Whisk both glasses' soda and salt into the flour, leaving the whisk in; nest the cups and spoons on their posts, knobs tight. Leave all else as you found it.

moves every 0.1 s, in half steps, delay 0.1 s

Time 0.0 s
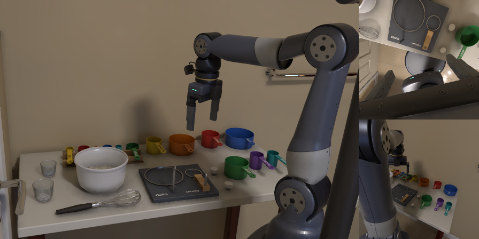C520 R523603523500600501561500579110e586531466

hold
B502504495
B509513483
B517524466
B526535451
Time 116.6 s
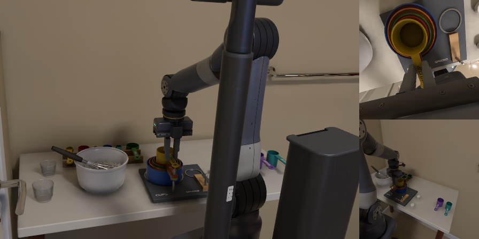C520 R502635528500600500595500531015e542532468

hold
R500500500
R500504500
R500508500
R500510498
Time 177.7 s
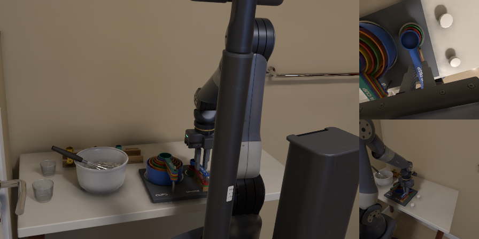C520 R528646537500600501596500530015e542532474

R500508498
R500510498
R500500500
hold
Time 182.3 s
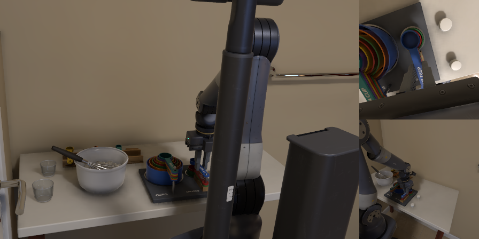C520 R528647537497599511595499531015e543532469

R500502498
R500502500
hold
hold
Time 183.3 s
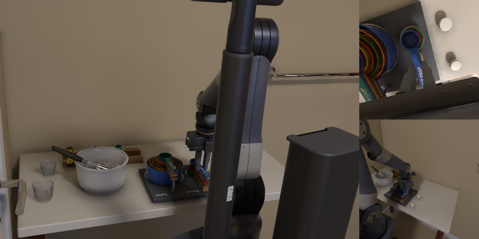C520 R528647537497599511595499531015e543532469

hold
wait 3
R500500500502500500500
hold
R500502500502500500500
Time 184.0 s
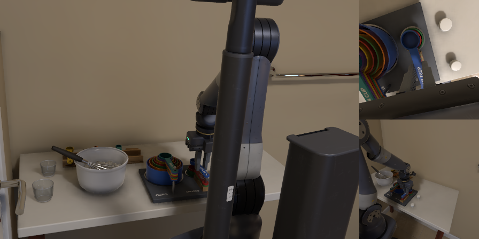C520 R527647537497599512595499531015e543532469

hold
R498500500
hold
hold
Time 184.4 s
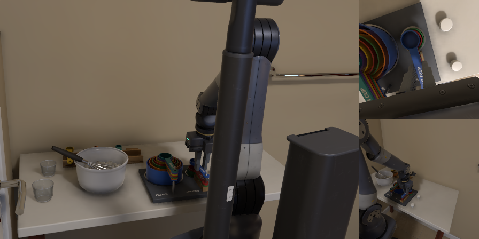C520 R527647537497599512595499531015e543532469

hold
R502500500
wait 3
R500500498
hold
R500500500
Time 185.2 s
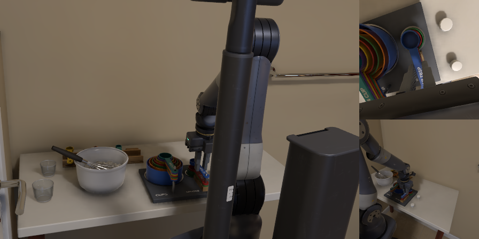C520 R527647537497599512595499531015e543532468

hold
R500502502
R500504500
R502506500
R502508500
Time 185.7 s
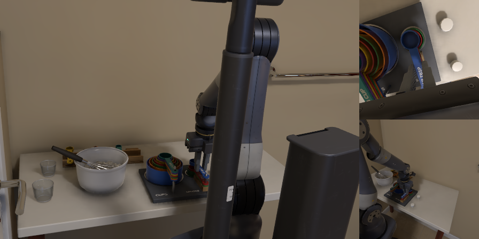C520 R527648537497599512595499531015e543532469

R500510500
R500510500
R500510500
R500508500
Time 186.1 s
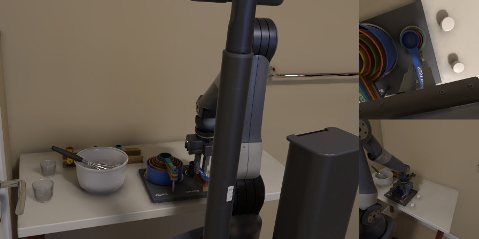C520 R527650537497599512595499531015e543532471

R500506500
R500504500
hold
hold
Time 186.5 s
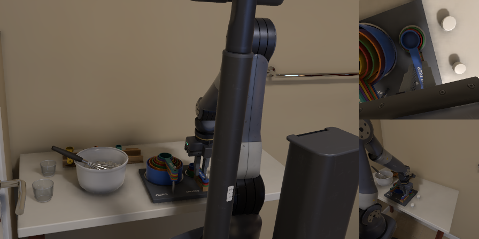C520 R527651537497599512595499531015e542532472

R502500500500500500510
R502500500500500500509
hold
hold
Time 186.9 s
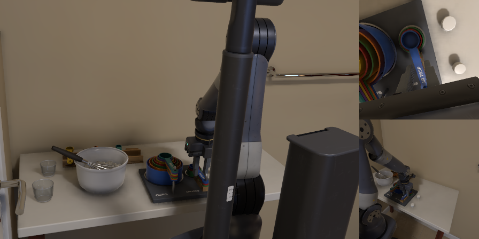C520 R527651537497599512595499531024e542532473

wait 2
R500488498
R496474499500500500510
R472450507
R442434517498500500500
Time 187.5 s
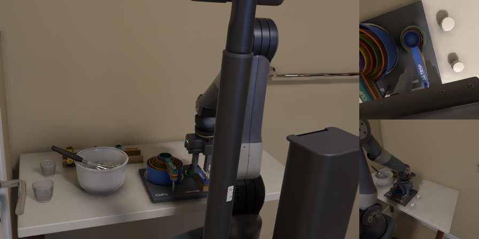C520 R525645538497599513595499531034e543532468

R412438523496502499500
R390456529496502499500
R377476532496502499500
R371492533496502501500
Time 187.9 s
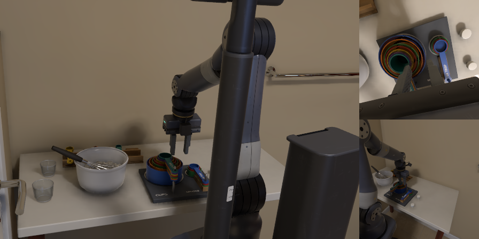C520 R502635543498599510596499529034e538532474

R369500533496500501500
R369502533496500501500
R369502535496502501500
R369502535496502499500
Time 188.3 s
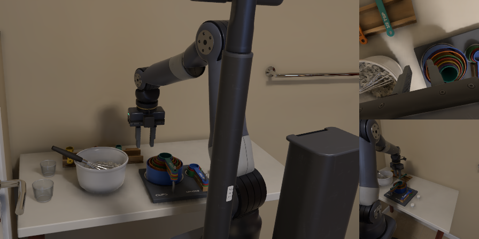C520 R473635550499600507596499529034e523538488

R369506533496500499500
R371510531496500501500
R373520533496502501500
R373532533496502501500
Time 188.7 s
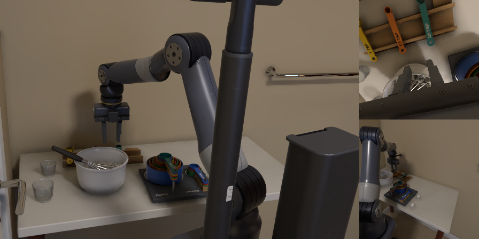C520 R445638557500600503596499528034e504550501

R373538531496502501500
R378536530
R401530527498500502500
R429522520
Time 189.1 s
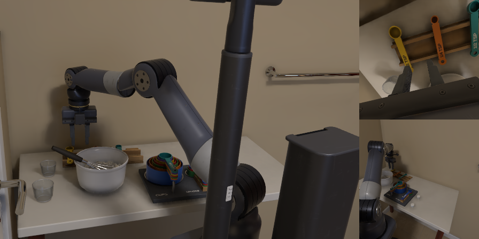C520 R419645563500600500596500527034e485573510

R465510511
R489502504
hold
R504500501500500500500
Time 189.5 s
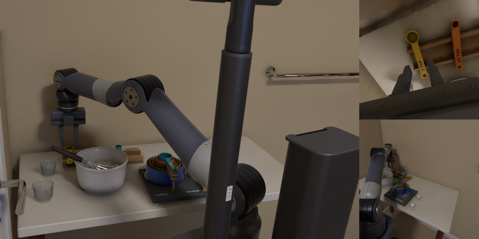C520 R414647564500600500596500527034e481579512

hold
hold
hold
hold
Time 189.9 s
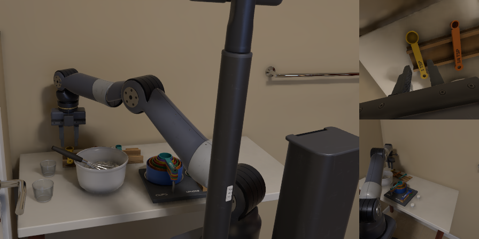C520 R414647564500600500596500527034e481580512

hold
hold
hold
hold
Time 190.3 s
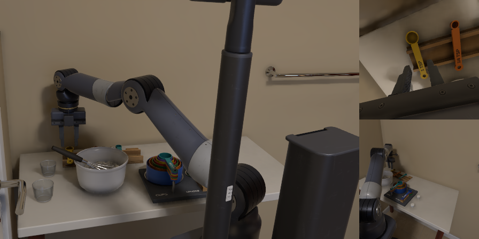C520 R414647564500600500596500527034e481580512

R502522498500502500496
R503546496
R501548496
R502532498
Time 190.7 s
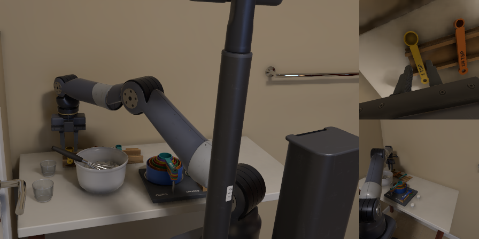C520 R414655564500600500597500526030e481581513

R502516498
R502504500
hold
R502498498500500500479
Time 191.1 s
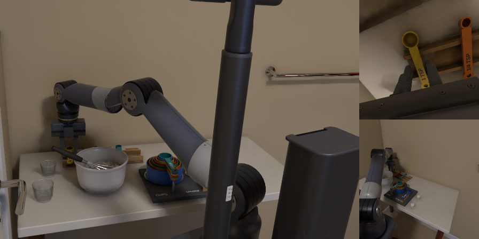C520 R414657564500600500597500526030e480582513

hold
hold
hold
hold
